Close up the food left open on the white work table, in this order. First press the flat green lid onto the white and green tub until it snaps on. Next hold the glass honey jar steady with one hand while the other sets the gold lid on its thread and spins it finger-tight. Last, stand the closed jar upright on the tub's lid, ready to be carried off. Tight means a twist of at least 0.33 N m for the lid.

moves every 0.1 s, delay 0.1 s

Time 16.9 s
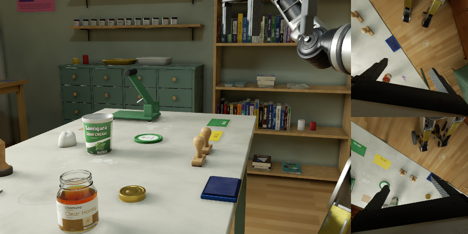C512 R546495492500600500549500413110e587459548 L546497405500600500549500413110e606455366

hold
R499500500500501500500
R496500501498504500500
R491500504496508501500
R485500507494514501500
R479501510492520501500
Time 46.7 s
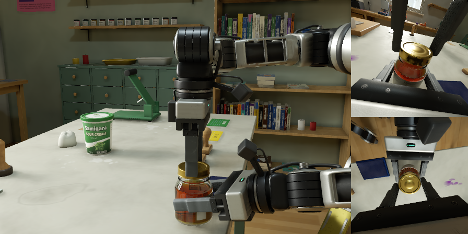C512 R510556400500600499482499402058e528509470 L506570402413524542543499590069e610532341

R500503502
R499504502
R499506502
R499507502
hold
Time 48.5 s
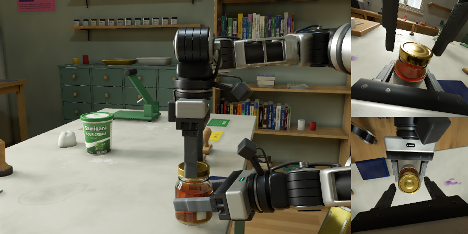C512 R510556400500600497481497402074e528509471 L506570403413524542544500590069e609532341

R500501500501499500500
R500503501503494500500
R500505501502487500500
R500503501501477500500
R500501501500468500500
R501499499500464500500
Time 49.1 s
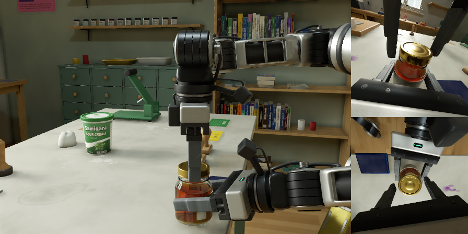C512 R510557401500600500502500400074e528509470 L506570403413524542544500590069e609531341

R501499500500466500500
R501499500500475500500
R500499500500485500500
R500499500500493500500
R500500500500498500460
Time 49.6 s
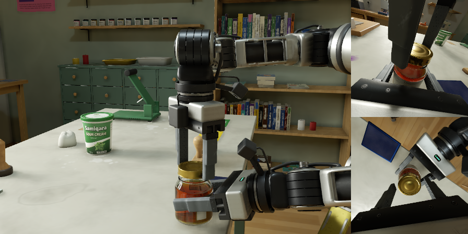C512 R511557401500600500552500415074e528508470 L506570403413524542544500590069e609532341

R500500500500500500460
R500500500500501500460
R500500500500501500490
R500500500500500500490
R500500500500500500490
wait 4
R500501500500514500500
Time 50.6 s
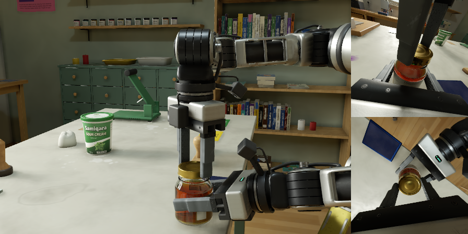C512 R510557401500600500554500416058e528508470 L506570403413524542544500590069e609532341

R500501500500529500500
R500501500500541500500
R500501500500549500500
R500501500500552500500
R500501501500553500500
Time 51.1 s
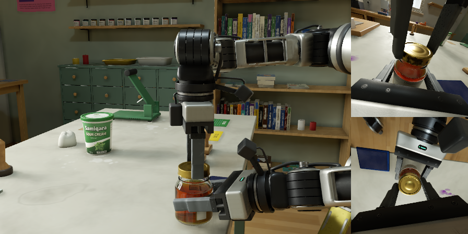C512 R511557400500600500498500400058e528509470 L506570403413524542544500590069e609531341

R500501501500554500500
R500501501500554500500
R500501501500553500500
R500501501501553500500
R501501501501554500500
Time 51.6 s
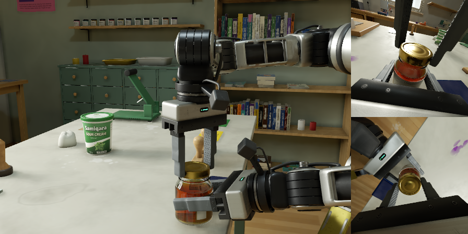C512 R510557400500600499414499450058e528510470 L506570403413524542544501590069e609531341

R501501501500554500500
R501501501500553500500
R501502501500553499500
R501502501500553499500
R502502500500554499500e501507499
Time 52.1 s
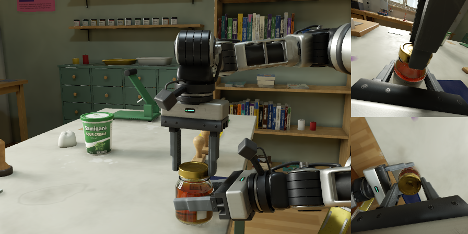C512 R510557400500600500412500548058e528511470 L506570403413524543544501590069e609532341

R502502500500554500500
R502502500500553500500
R502502500500553499500
R502502500500553499500
R502502499500550500500
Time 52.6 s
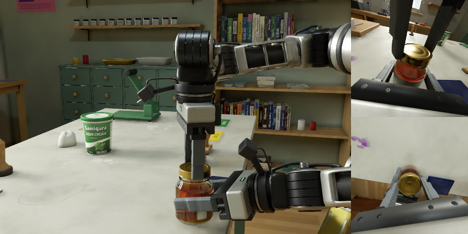C512 R510557401500600500496500600058e529513470 L506570403413524543544500590069e610532341

R502501499500546500500
R502501499500540500500
R502501499500535500500
R502501499500530500500
R502501499499525500500
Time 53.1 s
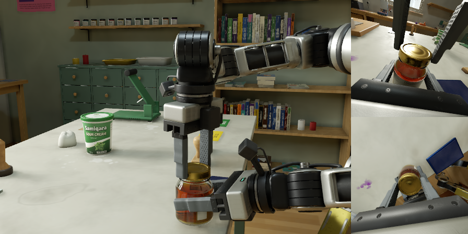C512 R510558401500600500571500571058e529515469 L506570403413524543544500590069e610532341

R501501499499520500500
R501501499500516500500
R501501499500510500500
hold
R500500500500499500500 L500500500500500500500
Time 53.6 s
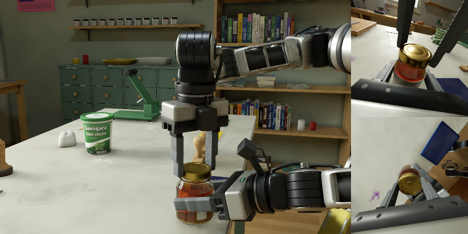C512 R511558401499600501588500548058e529515469 L506570403415525546547500588070e610533341

hold
hold
hold
hold
R500500500500500500517 L500500500500500500531
hold
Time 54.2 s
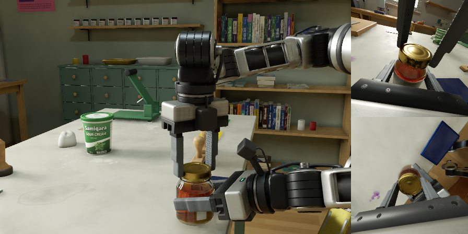C512 R511558401500600500588500548058e529515469 L506570403415525546547500588069e610532341

hold
hold
R500500500501498500500 L502500500
R500500501502494501500 L508497497
R500499501504487503500 L516493492
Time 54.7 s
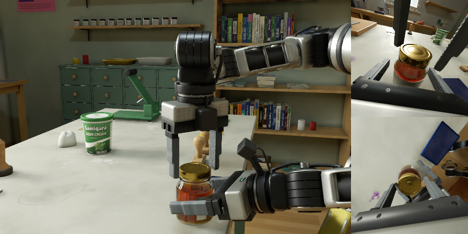C512 R510558401500600501587500549075e529515469 L507570403415525546547500588100e610532340

R500499501508476507500 L528486486
R499500501511468510500 L539481481
R498499501510464512500 L543480479
R497498500508462514500 L540481480
R497499499507463515500 L530486486
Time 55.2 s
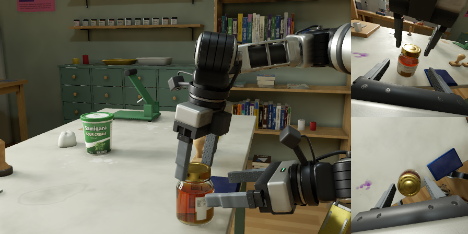C512 R510557401482598511554500584075e530512466 L523562395414525545547500588100e624523329

R498499498505466514500 L519492492
R499500498502475510500 L508496497
R500500498500485506460
R500499499500493503460
R500499500500498501460
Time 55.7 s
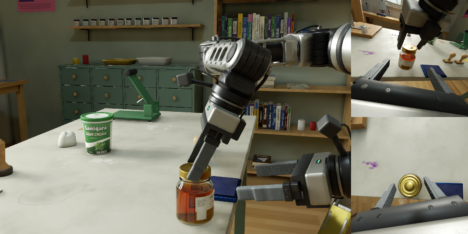C512 R509557401456590501503500600060e528510472 L533558390415525546547500588100e633519324

R499500500500500500490
R499500500500501500490 L500500500
R500499500500501500490 L500500499
hold
hold
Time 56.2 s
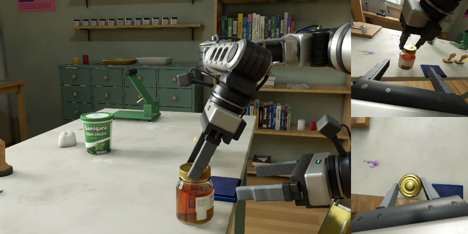C512 R509557401456590501501500600058e528510472 L533558390415525546547500588100e633519324

hold
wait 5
R500492500
R500484501
R498471503
R496460508
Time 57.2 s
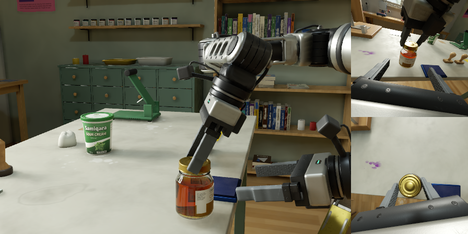C512 R509553401456590501501500600058e528508472 L533558390415525546547500588100e633519324

R491450519
R486447531e496471529
R480452543e498468540
R476462550
R474476554
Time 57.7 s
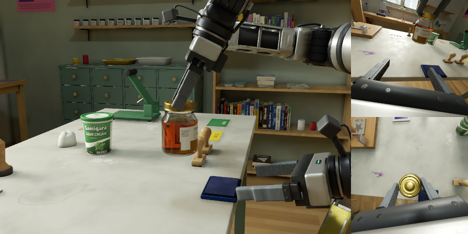C512 R501527417456590500501500600058e526494485 L533558390415525546547500588100e633519324

R474487554
R474495554
R474497554
R474498554
R474499554
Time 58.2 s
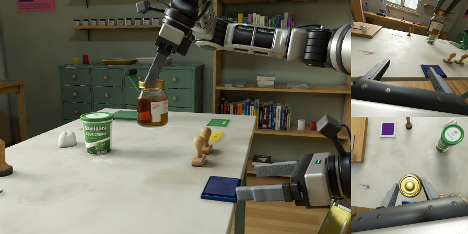C512 R486522447456590500501500600058e528494511 L533558390415525546547500588100e633519324

R474499554
R475498554e516502533
R478498548
R481498541
R486499528
